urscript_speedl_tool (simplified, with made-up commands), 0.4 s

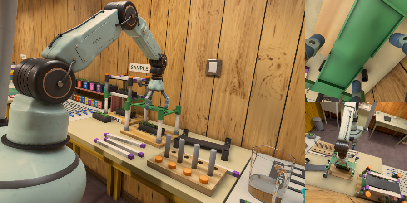R 27 228 1039, -1 100 0, 62 0 79, 109, tips 0 -61 146, 55 32 147, -55 32 146. Base. Camera 401, 1 19 98, 100 -8 0

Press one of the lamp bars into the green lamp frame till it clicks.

speedl(in_tool([0.000, -0.002, -0.040, 0.00, 0.00, 0.00]), a=5)
rq_move(68)
set_thumb([0.000, 0.000, 0.000])
set_index([-0.006, -0.005, 0.002])
set_middle([0.007, -0.005, 0.002])
set_base([0.000, 0.000, 0.000])
